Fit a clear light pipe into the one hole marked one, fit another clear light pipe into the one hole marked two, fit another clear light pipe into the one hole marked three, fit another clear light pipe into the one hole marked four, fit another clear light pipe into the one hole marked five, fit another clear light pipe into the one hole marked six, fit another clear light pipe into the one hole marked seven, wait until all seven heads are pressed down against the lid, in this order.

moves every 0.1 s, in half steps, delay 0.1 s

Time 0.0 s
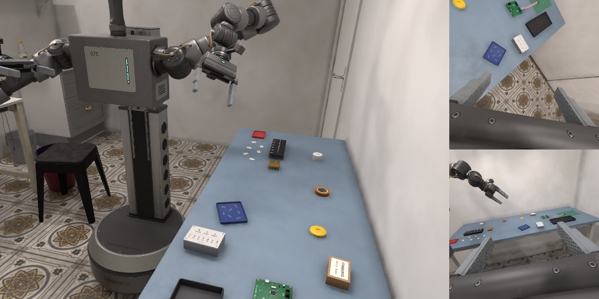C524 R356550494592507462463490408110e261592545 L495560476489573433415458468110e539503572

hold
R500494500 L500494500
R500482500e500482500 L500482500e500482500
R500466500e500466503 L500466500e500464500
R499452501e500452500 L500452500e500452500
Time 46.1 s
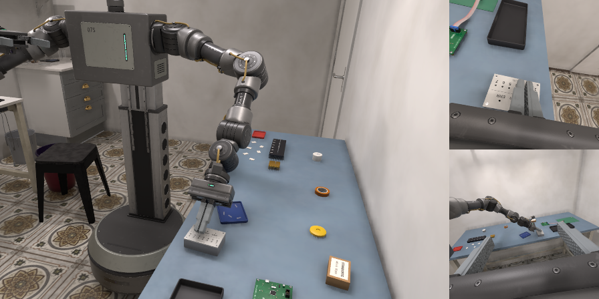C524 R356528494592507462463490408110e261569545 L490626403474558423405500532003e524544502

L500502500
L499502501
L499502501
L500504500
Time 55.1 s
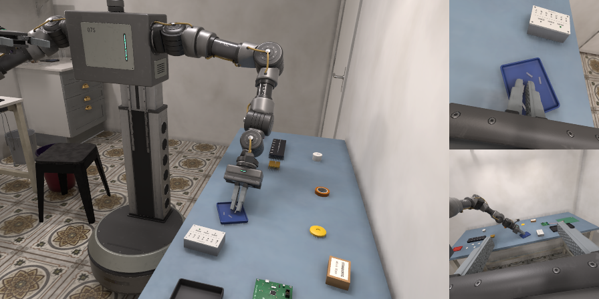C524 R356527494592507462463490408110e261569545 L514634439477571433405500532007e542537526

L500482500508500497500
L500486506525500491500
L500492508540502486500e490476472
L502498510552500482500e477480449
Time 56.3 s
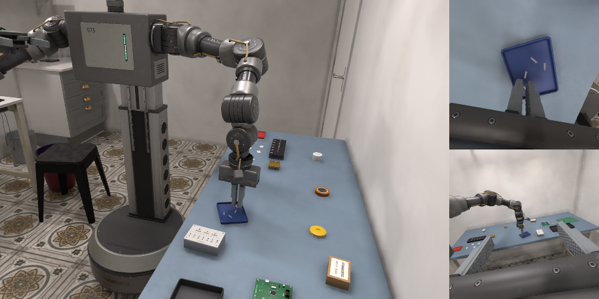C524 R356528494592507462463490408110e260569545 L516632444499600499406499533007e522532498

hold
L495502487501494499500
L491502475501490499500
L490504472
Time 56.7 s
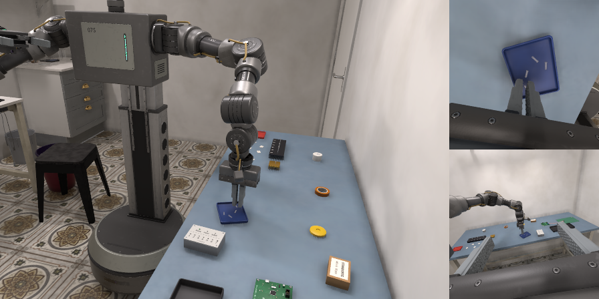C524 R357527494592507462463489408110e260569545 L515632442500600500405500531007e520533495

L493506478
L494508486
L498510493
L500512497
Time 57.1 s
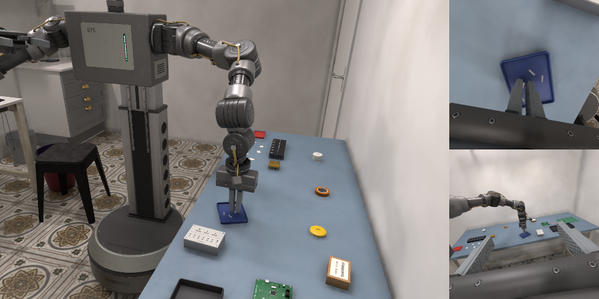C524 R356527494592507462463490408110e260569545 L514634438500600500404500529007e516534492

L499510499
L499506499
L500504500
hold
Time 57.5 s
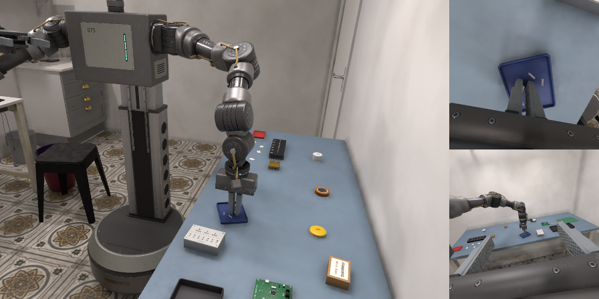C524 R356528494592507462463490408110e260569545 L514636438500600500404500529007e515536492

hold
hold
L500500500500498500493
hold
L500500500500500500500
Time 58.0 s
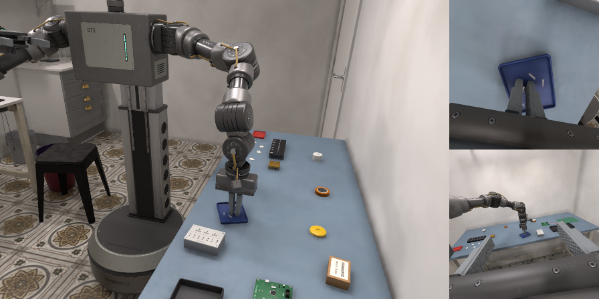C524 R356527494592507462463490408110e260569545 L514636438500600500404500528007e515536492

hold
hold
hold
hold
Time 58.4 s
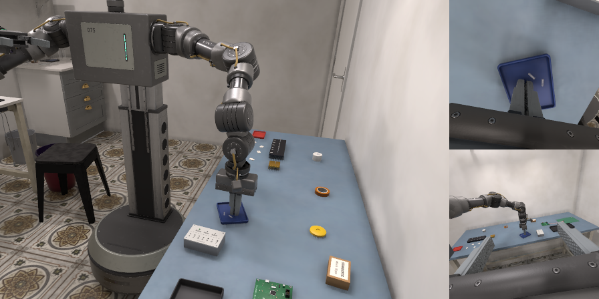C524 R356527494592507462463490408110e260569545 L514636438500600500404500528003e515536492

hold
L499474499497500500509
L494450489493500502500
L476436456476502508509
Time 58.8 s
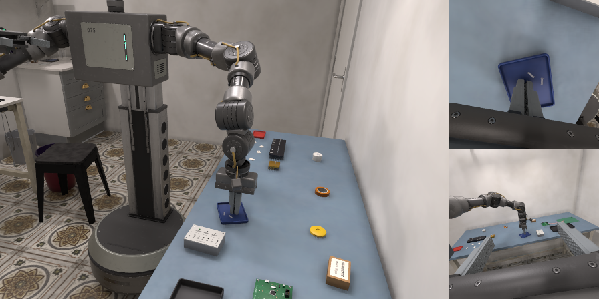C524 R356528494592507462463490408110e260569545 L514631437500600498404500529003e518533493

L456446421458502513509
L442466395443504518509e532500533
L438484385433504522509e529518530
L438494385433504522509
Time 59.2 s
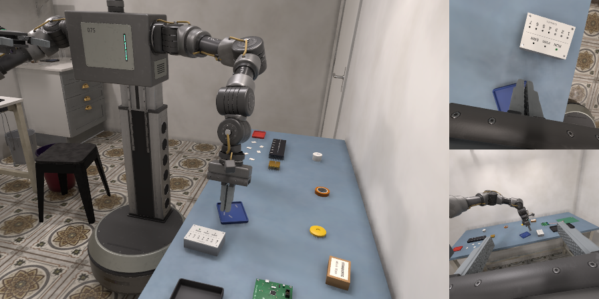C524 R356527494592507462463490408110e260569545 L503624419489593465405500531003e523532498

L444496393438504519509
L453498413454502515500
L465500438472502510509
L480500465
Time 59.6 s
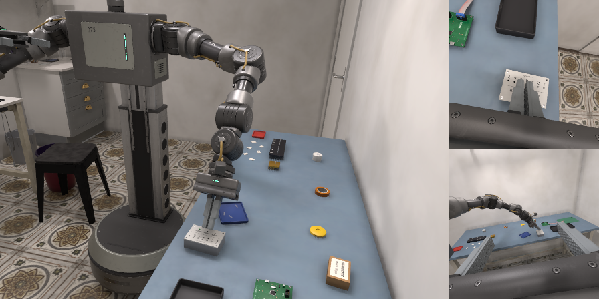C524 R356528494592507462463490408110e261569546 L494623401479576438405500532004e521540498

L492500488496500502500
hold
hold
hold
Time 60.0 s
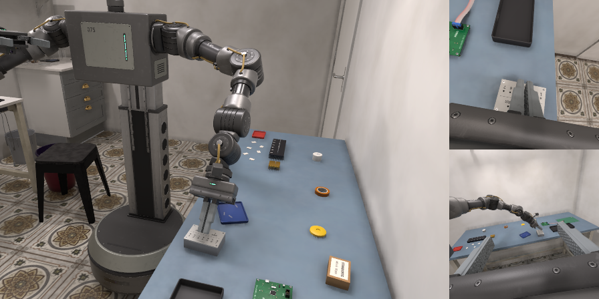C524 R357527494592507462463489408110e261569546 L493623400478574437405500532004e521540497

L492504485496500502500
L486508471493500502500
L483514468493500502500
L486518474493500502500
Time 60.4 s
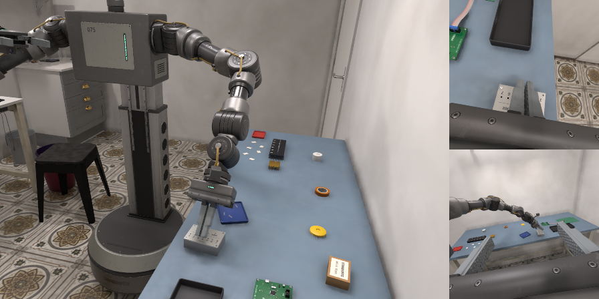C524 R356527494592507462463490408110e261569546 L491625395477572435405500533004e517543495

L495520487
L499516499
L502508504
L502504507
